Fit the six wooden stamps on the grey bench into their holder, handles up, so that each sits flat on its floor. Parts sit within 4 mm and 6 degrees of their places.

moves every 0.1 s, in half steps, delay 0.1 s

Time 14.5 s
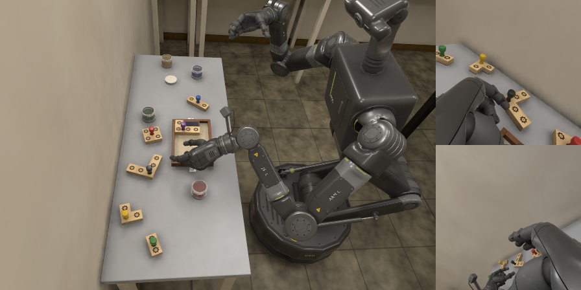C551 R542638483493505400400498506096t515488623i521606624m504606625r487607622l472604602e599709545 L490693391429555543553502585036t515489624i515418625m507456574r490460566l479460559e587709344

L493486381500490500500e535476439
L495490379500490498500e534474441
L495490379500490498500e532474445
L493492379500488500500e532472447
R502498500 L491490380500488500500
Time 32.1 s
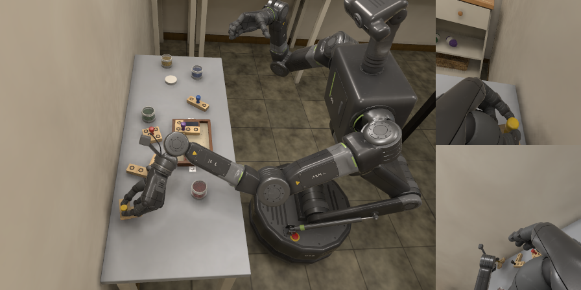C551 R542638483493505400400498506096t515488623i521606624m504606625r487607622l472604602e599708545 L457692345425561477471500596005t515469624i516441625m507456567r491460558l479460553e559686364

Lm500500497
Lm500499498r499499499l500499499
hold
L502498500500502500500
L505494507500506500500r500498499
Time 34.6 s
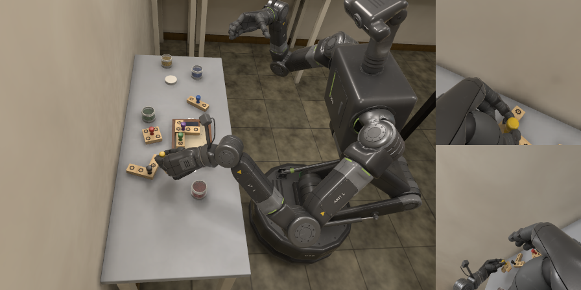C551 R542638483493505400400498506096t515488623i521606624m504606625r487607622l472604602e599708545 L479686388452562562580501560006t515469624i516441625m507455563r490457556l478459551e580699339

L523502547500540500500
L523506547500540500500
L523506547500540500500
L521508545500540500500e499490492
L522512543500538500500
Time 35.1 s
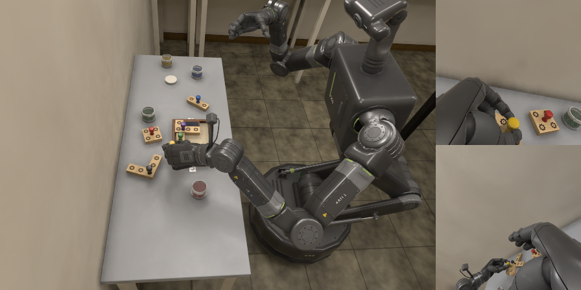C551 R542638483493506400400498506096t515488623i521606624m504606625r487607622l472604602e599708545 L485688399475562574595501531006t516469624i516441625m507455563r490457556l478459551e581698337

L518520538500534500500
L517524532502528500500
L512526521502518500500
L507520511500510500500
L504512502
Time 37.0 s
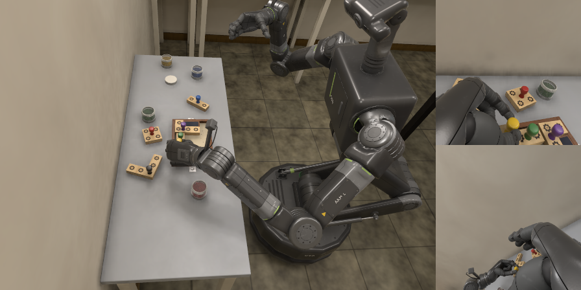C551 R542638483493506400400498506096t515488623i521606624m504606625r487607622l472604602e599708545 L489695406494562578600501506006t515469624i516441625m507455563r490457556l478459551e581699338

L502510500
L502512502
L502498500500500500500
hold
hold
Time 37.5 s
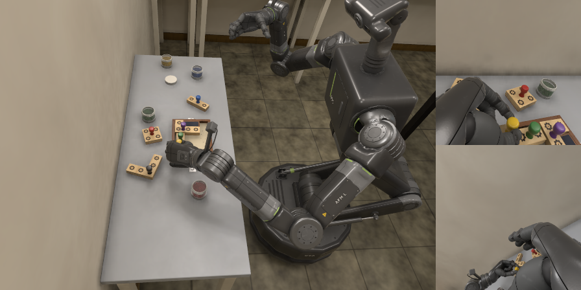C551 R543638483493506400400498506096t515488623i521606624m504606625r487607622l472604602e599709545 L489696406494562578600503506006t516469624i516441625m507455563r490457556l478459551e581699338

hold
hold
L502498500
hold
L502496500496500498500
L502494498492498497500
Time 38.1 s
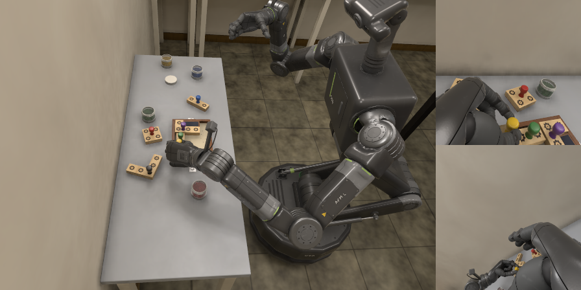C551 R542638483493506400400498506096t515488623i521606624m504606625r487607622l472604602e599708545 L489696406494562578600502506006t516469624i516441625m507455563r490457556l478459551e581699338

L502496496492498499500
L502500496
L504502500
L503502506
L501500508
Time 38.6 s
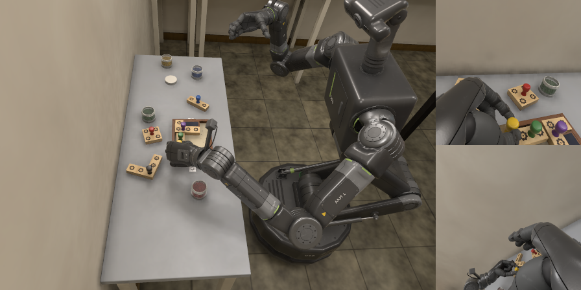C551 R542638483493506400400498506096t515488623i521606624m504606625r487607622l472604602e599708545 L489696406494565576600502507006t516469624i516440625m507455563r490457556l478459551e581698338

L501498508
L501500506
L502504504
L502508502
L502510500
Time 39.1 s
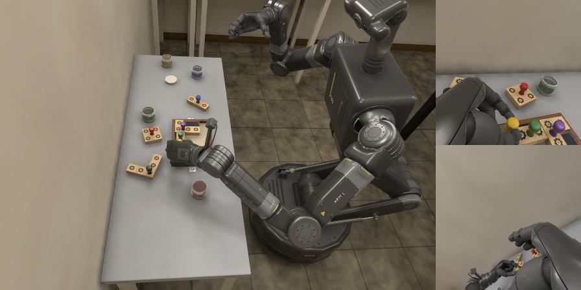C551 R542638483493506400400498506096t515488623i521606624m504606625r487607622l472604602e599708545 L489697407494565576600502507006t516469624i516440625m507455563r490457556l478459551e580699339

L502508498
L500508498
L500504498
L500504498
L502504498
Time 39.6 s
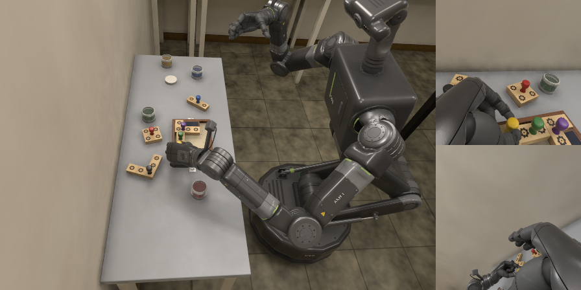C551 R542638483493506400400498506096t515488623i521606624m504606625r487607622l472604602e599708545 L488699407494565576600502507006t516469624i516440625m507455563r490457556l478459551e581700339

hold
L502500498
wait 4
L502500498t501491497i502511496
Lt500497499i500504499
L502498496t500501500i500499500
L502498498i500498500
Lt500502500i500498500
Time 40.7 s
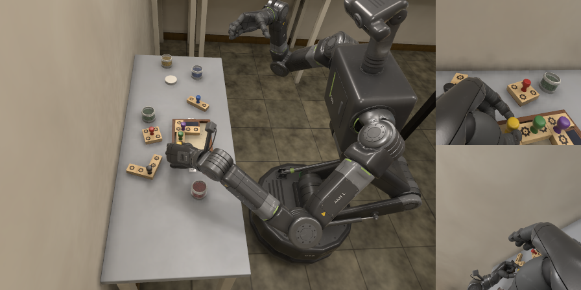C551 R542638483493505400400498506096t515488623i521606624m504606625r487607622l472604602e599708545 L489700407494565576600502507009t516470624i516438626m507455563r490457556l478459551e581700339

Lt500502500i500498500
Lt499505500i499494500m500500502r500501501l500501501
Lt499505500i499493500m500499504r500501502l501502503
Lt500503500m500500505r500502506l500502505
Lt500501500i500498500m500501507r500501504
L502494498
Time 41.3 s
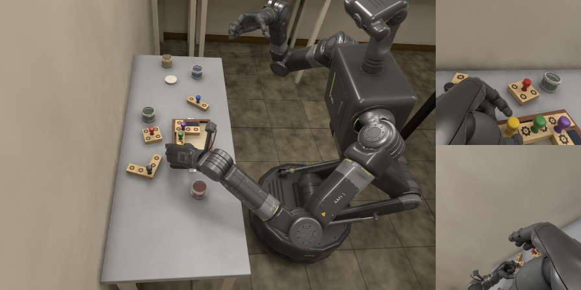C551 R542638483493505400400498506096t515488623i521606624m504606625r487607622l472604602e599708545 L489700407494565576600502507018t515476624i515431626m507455568r490459560l478461555e581700339

L503478494m499500502r500500502l501500502
L500462486t500502500i500498500m499500502
L491454471t500503500i500496500r500500502
L479460455500502500500t500502500i500498500m500500502r500500502l500500502
L462470438502502498500t500507500i500494500m500500502r500500502
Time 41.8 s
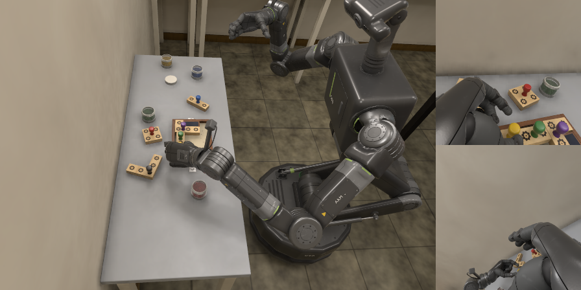C551 R543638483493505400400498506096t515488623i521606624m504606625r487607622l472604602e599708545 L487694403494565576600502507021t515478624i515428626m506456573r490459563l479461558e580696337

L448476424504502498500t500511500i500490500r500500502
L439484415504502498500
L439488415504502498500r500501501
L442494421504502500500
L449498432502502500500
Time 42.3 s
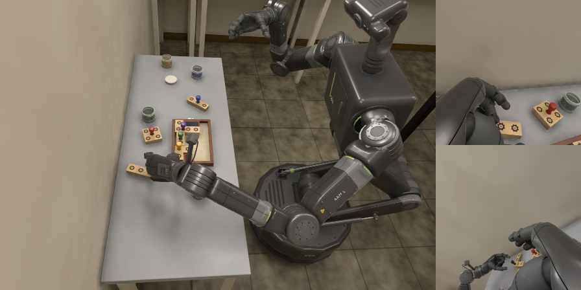C551 R542638483493506400400498506096t515488623i521606624m504606625r487607622l472604602e599708545 L474690385497563578600500504036t515488624i515418626m506456574r490460566l479461559e572688339

L463502454
L477502473500500500500
L489502489
hold
L502498500
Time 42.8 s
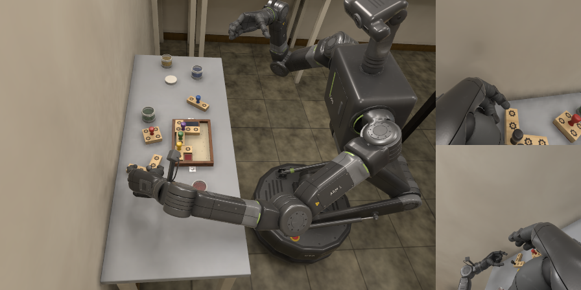C551 R542638483493506400400498506096t515488623i521606624m504606625r487607622l472604602e599708545 L467691376497562579600500503037t515489624i515418626m506456574r490460566l479461559e568684342

L502498500500500500500
hold
hold
hold
L504506504t500497500
L503518510t500493500i500505500m500500499r500500499
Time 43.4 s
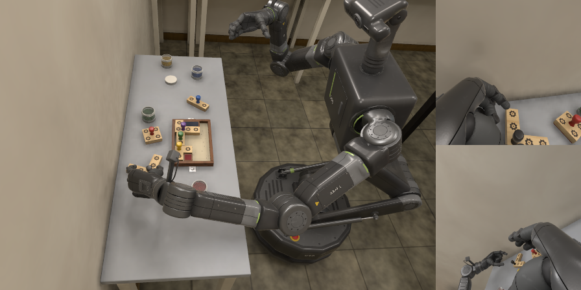C551 R542638483493506400400498506096t515488623i521606624m504606625r487607622l472604602e599708545 L467691376497562579600500503037t515489624i515418626m506456574r490460566l479461559e568684342

L502532520t500497500i500502500m500501500r500499500
L501538524t500496500i500505500
L504538523t500496500i500505500r500500501
L502532518t500494500i500505500
L502522514t500496500i500506500
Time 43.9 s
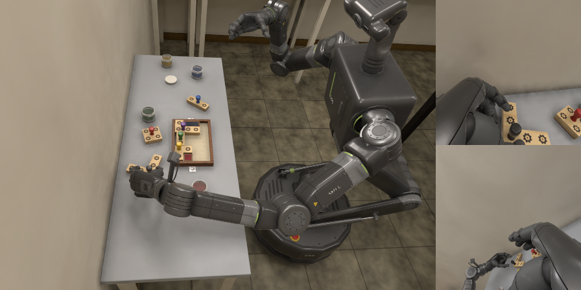C551 R542638483493506400400498506096t515488623i521606624m504606625r487607622l472604602e599708545 L467699381497562578600500503026t515482624i515424626m506457574r490460566l479461559e569688344

L501512510t500496500i500506500
L502504504t500497500m500499500
Li500504499
Lt500493499i500508498m500500498r500500498l500500499
Lt500496500i500505500m500500501r499500500l500500501
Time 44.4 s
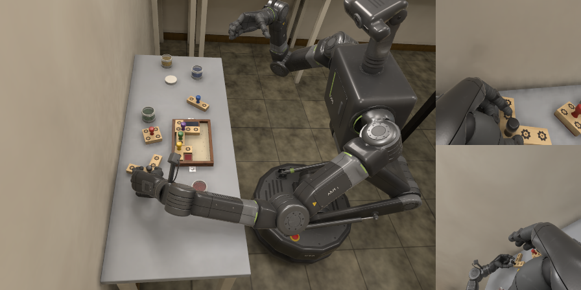C551 R542638483493506400400498506096t515488623i521606624m504606625r487607622l472604602e599708545 L467702383497562579600500503017t515476624i516432625m506456574r490460566l479461559e569689345

Lt500497500m500500501
Lt500497501i500502501r500500501
Li500505500
Lt499496500i500506500
Lt499494500i500506500
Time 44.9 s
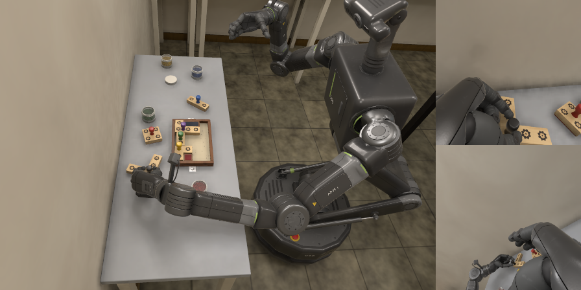C551 R542638483493506400400498506096t515488623i521606624m504606625r487607622l472604602e599708545 L467702383497562579600500503008t515471625i516438626m506457575r490460566l478461560e569689345

Lt500496499i500503499
Lt501491497i501508497m500500498r500500498l501500498
Lt501486495i502513495m500500497r500500497l501500497
Lt502485495i503514495m500500497r500500497
L502494500t502485496i503515495m500500497r500500497l501500497
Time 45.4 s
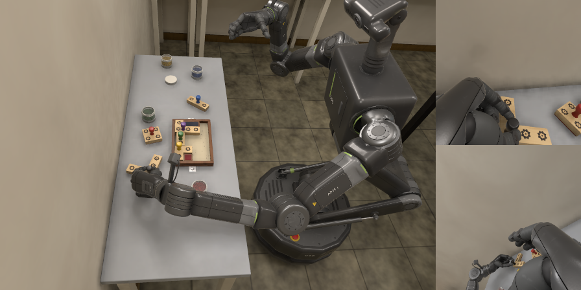C551 R542638483493506400400498506096t515488623i521606624m504606625r487607622l472604602e599708545 L467702383497562578600500503005t515468624i516440625m506456572r490460564l479461557e569689345

L502486500m500500497r500500497
L502472500m500500497r500500497l501500498
L502460500m500500497r500500497l500500498
L502452500
L502450500m500500497r500499497l500500498
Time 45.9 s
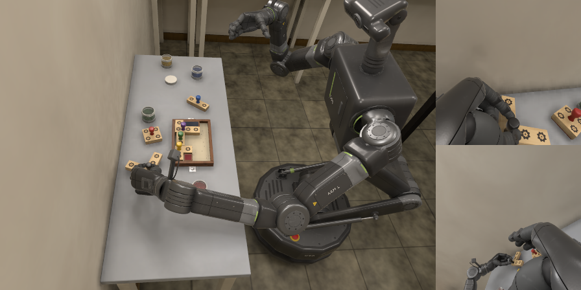C551 R542638483493506400400498506096t515488623i521606624m504606625r487607622l472604602e599708545 L467696383497562578600500504005t515468624i517440626m506456568r490460560l479461554e568687344

L502458500
Lm500500497l500499498
hold
L504498500m500499498r499499499l500499499
hold
hold
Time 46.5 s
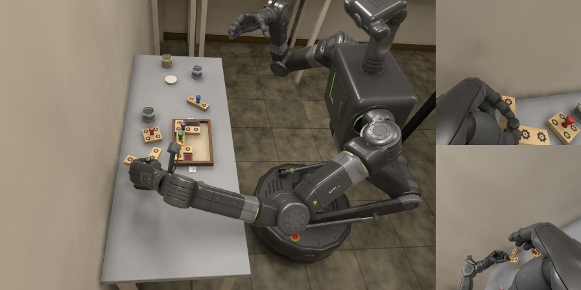C551 R542638483493506400400498506096t515488623i521606624m504606625r487607622l472604602e599708545 L467691383497562578600500503005t515468624i517440626m506455564r490459557l479460552e568685343

L513488509502496500500m500500499r500499499l500499499
L530478523502494500500
L554466544502488500500e536522466
L572462560502486500500
L587460574502482498500
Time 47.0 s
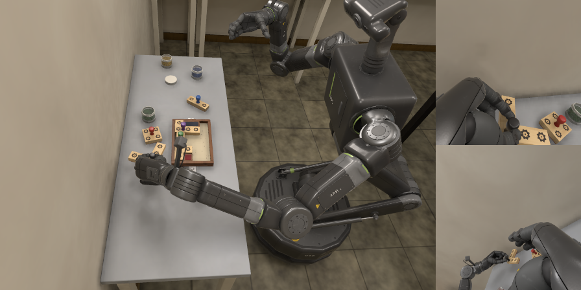C551 R542638483494506400400498506096t515488623i521606624m504606625r487607622l472604602e599708545 L473687388493561579600500509005t515468624i517440626m506455563r490458556l478459551e574689338

L590464576502482498500
L592470578502482498500t503485496r500499500
L592478580502482498500
L592488580504482498500
L590498580504482498500
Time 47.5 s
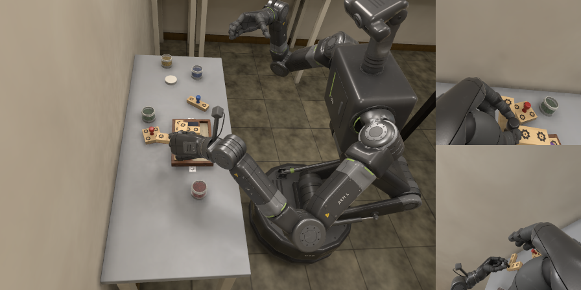C551 R542638483494506400400498506096t515488623i521606624m504606625r487607622l472604602e599708545 L494680406481561577597499525005t516468625i517440626m506455563r490457556l478459551e581695335

L586518576502482498500
L577536569502484498500
L557552548502488500500
L535558530
L517548512500498500500
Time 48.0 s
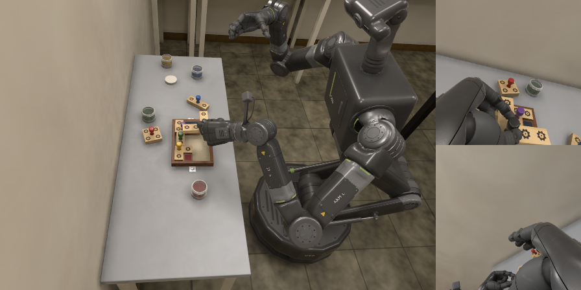C551 R542638483494505400400498506096t515488623i521606624m504606625r487607622l472604602e599708545 L511688422471559575593498537005t516468625i517440626m506455563r490457556l478459551e586706341

L508532505
L504514500
L502504500
hold
hold
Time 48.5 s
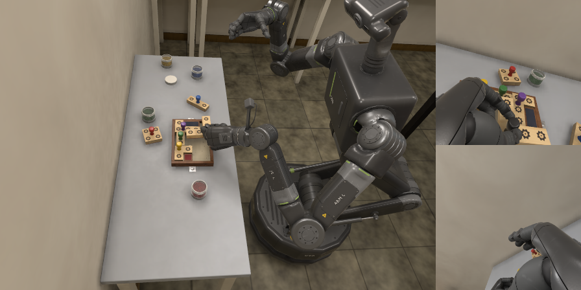C551 R542638483493505400400498506096t515488623i521606624m504606625r487607622l472604602e599708545 L512694423471559575593498537005t516468625i517440626m506455563r490457556l478459551e588708341

hold
L500498498
L500502498500504504500
L500508496501508506500
L500510496501508506500
L502510496
L500506500
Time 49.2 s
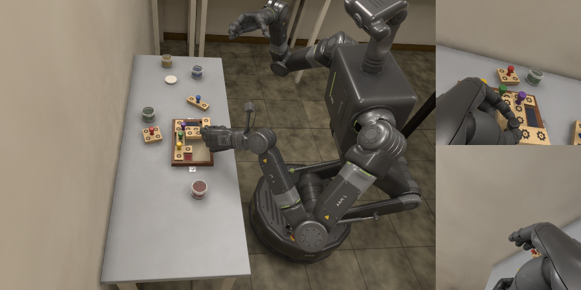C551 R542638483493505400400498506096t515488623i521606624m504606625r487607622l472604602e599708545 L512695422472558577594500534005t516468625i517440626m506455563r490457556l478459551e591708339

L496504502
L492500501
L490498501
hold
L498498502
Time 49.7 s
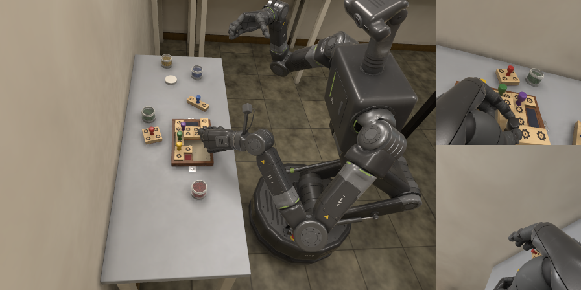C551 R542638483493505400400498506096t515488623i521606624m504606625r487607622l472604602e599708545 L510696423472558577594500534005t516468625i517440626m506455563r490457556l478459551e590708340

L502502500
L502504500
L502508498
L502508498
L502508498
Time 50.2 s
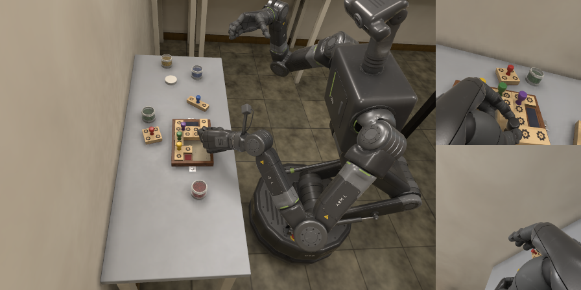C551 R542638483493505400400498506096t515488623i521606624m504606625r487607622l472604602e599708545 L510698423472558577594500533005t516468625i517440626m506455563r490457556l478459551e591709340

L502506500
L502506502
L502506502
hold
L502502500
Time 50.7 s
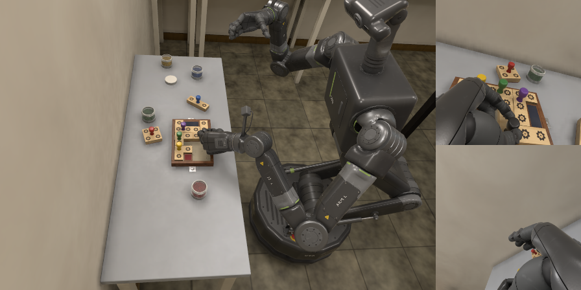C551 R542638483493505400400498506096t515488623i521606624m504606625r487607622l472604602e599708545 L510700423472558577594500534005t516468625i517440626m506455563r490457556l478459551e592710341

hold
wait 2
L502498502t502489496i501511496
Lt500496499i500504499
Lt500501500i500499500
Lt500501500i500499500
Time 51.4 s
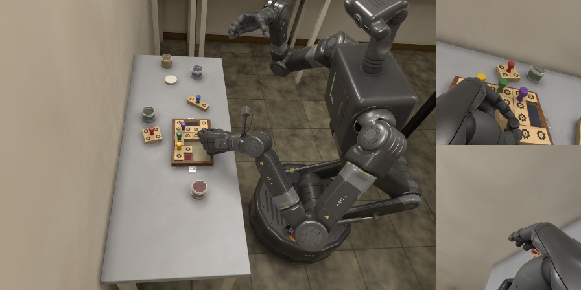C551 R542638483493505400400498506096t515488623i521606624m504606625r487607622l472604602e599708545 L510700424472558577594500534008t516470625i517438626m506455563r490457556l478459551e592710341

Lt500502500i500498500
Lt500502500i500498500
L500498500t500505500i500494500m500500502r500501501l500501501
Lt499506500i499493500r500500503
Lt499504500m500502507r500501504l501502505
Lm500502508r500502507l501501504
Lm500501507
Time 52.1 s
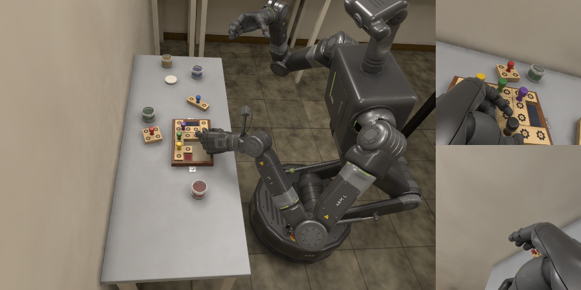C551 R542638483493505400400498506096t515488623i521606624m504606625r487607622l472604602e599708545 L510700424472558577594500534017t516476625i516430626m506457568r490458560l478461554e592710341

Lm500499504r500501505l500500504
L502494498m500500502r500500502
L505480490m500499502r500500502l500500503
L505462488t499501500i499499500
L500456502500508500500t499503500i499497500e473474493
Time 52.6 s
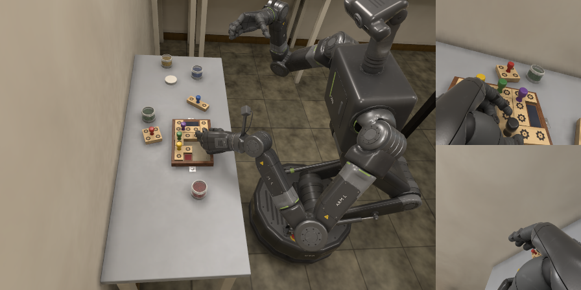C551 R542638483493505400400498506096t515488623i521606624m504606625r487607622l472604602e599708545 L510698423472558577594500534018t515476625i516430626m506457574r490460566l478461559e591709340

L493460529498518500500t500501500i500499500e459472506
L484470557498526500500t500506500i500495500e445472522
L478476578498532500500t500501499i500500499
L474484588498536500500t500506499i500495499
L472488590496538500500t500508500i500492500
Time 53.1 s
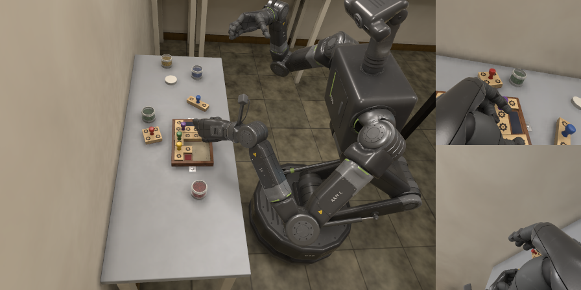C551 R542638483493505400400498506096t515488623i521606624m504606625r487607622l472604602e599709545 L508691434487559580599500516024t515480624i515427625m506456574r490460566l478461559e578703346

L474492592496538500500
L474494592498536500500
L477498586498534500500
L478500576498530502500
L486502555498520502500
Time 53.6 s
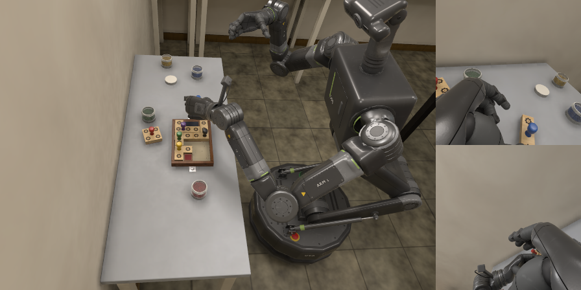C551 R542638483493505400400498506096t515488623i521606624m504606625r487607622l472604602e599708545 L502690455511561578599500486036t515488625i515418626m506456574r490460566l478461559e565696361

L492502535500512500500
L498502516
hold
hold
hold
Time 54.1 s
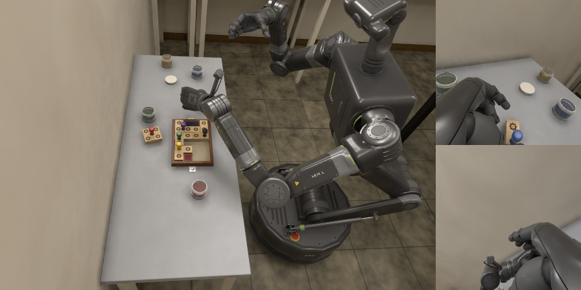C551 R542638483493505400400498506096t515488623i521606624m504606625r487607622l472604602e599708545 L500691462517562577598500478036t515488625i515418626m506456574r490460566l478461559e563695365

hold
hold
L502498496
hold
L500498496
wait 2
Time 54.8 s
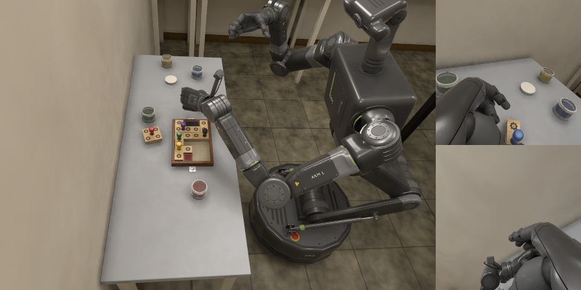C551 R542638483493505400400498506096t515488623i521606624m504606625r487607622l472604602e599708545 L500691462517562577598500478036t515488625i515418626m506456574r490460566l478461559e564695365

hold
L504506502t500497500i500503500
L507518509500502502500t500495500r500500499
L508532517t501491499i501508499m500500498r500500498l501500499
L508538521t500496500i500504500m500501500r499500500l500500501
L508536521t500496500i500505500r500500501l500500501
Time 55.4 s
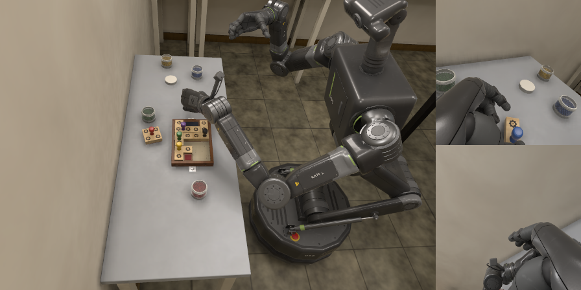C551 R542638483493505400400498506096t515488623i521606624m504606625r487607622l472604602e599708545 L501695464517562577597500477027t515482624i516424625m506456573r490460565l479461559e565697367

L508532517t499500500i500501500m500500501r500500501
L505520511t500494499i500507499m500500499r500500499l501500499
L504512504t500497500i500505500m500499500r500500499l501500500
L502504502t500496500r500500501
Lt500499500i500501500r500500501
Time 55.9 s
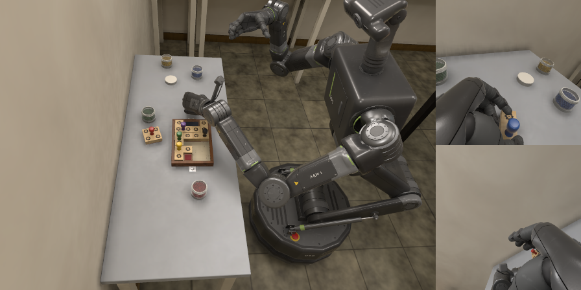C551 R542638483493505400400498506096t515488623i521606624m504606625r487607622l472604602e599708545 L502701467517562577597500477019t515477624i516431625m506456574r490460566l479461559e566700368

Lt500492499i500507499m500500498r500500498l500500499
L502498498t500497500i500503500m500501500r500500499l500501500
Lt500497500i500503500m500500501l500500501
Lt500498501i500503501r500500501l500500501
Li500504500
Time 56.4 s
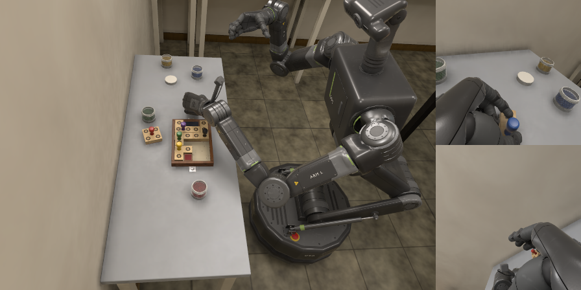C551 R542638483493505400400498506096t515488623i521606624m504606625r487607622l472604602e599708545 L502702468517562577597500478011t515472624i516435625m507456574r490460565l479461560e566700369

Lt500496500i500505500
Lt500495500i500506500
L502496498t500499500i500502500
L502490498t500494498i501506498m500500499r500500499l500500499
L502480498t501489497i502511496m500500497r500500497l501500497
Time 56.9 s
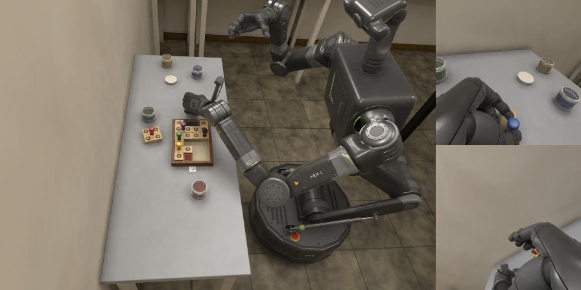C551 R542638483493505400400498506096t515488623i521606624m504606625r487607622l472604602e599708545 L502702467517562577597500478007t515470625i515439626m506456575r490460566l479461560e566700369

L502466498t501485495i502513495e488480497
L502456498m500500497r500500497l501500497
L502450498t501484495i502514495m500500497r500500497l501500497
L502454498t501485496m500500497r500500497
L502468498m500500497r500500497l500500498
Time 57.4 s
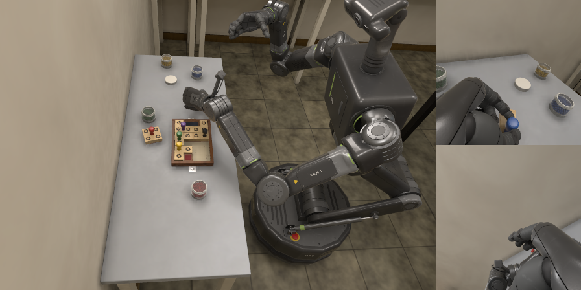C551 R543638483493505400400498506096t515488623i521606624m504606625r487607622l472604602e599708545 L502693468517562577597500478005t515468624i516440625m507456570r490460561l479461555e563695368

L502484498m500500497r500499497l500500498
hold
L500496498m500500497r500499498l500499498
hold
L501492492t502486495m500500497r499499499
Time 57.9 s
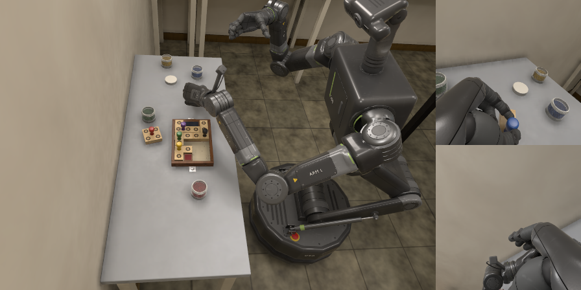C551 R542638483493505400400498506096t515488623i521606624m504606625r487607622l472604602e599708545 L502691467517562577597500478005t515468624i516440625m507456566r490459558l479460552e563695368

L504482480500494500500
L505474456500486500500m500499498r500499499l500499499
L506470430500476500500
L508472408502470498500
L509476400502466498500r499499499l500499500
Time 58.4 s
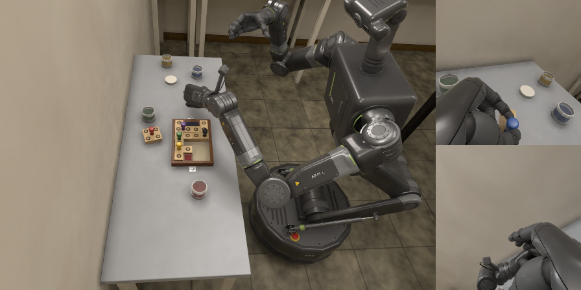C551 R542638483493505400400498506096t515488623i521606624m504606625r487607622l472604602e599708545 L502686458509562578599500488006t515468624i516440625m507455563r490458556l478459551e565695360

L509484398500466498500
L509486396500466498500
L507490396500466498500e537502438
L507496396500464498500e539502438
L509506398500466498500
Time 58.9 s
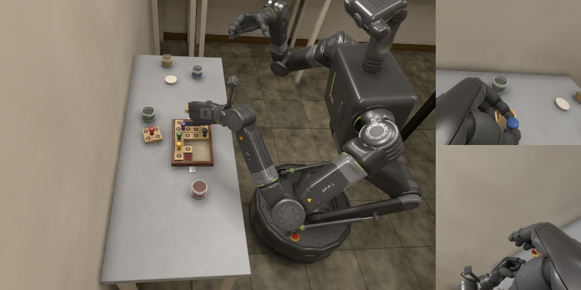C551 R542638483493505400400498506096t515488623i521606624m504606625r487607622l472604602e599708545 L503683434487561578599499517006t515468624i516440625m507455563r489457556l478458551e574697345

L508516404500468498500
L506530422500474498500
L503544452500482500500
L503546476
L503536492
